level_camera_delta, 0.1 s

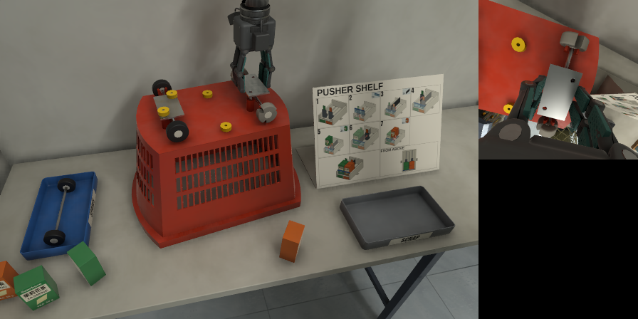R 34 402 716, 0 100 0, 94 0 34, 53. Base. Camera 746, 1 68 73, 100 -1 0

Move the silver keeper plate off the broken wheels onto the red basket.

R477488488500500500491 B500500500
